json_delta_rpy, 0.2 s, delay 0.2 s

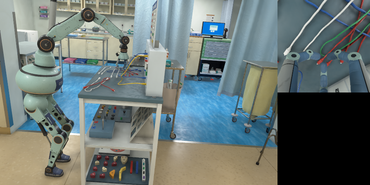R 543 206 915, 1 1 -100, 97 26 1, 21, tips 0 -18 133, 16 9 133, -16 9 132. Base. Camera 660 -1599 1336, 2 94 -33, 100 1 7

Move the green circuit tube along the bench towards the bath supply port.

{}
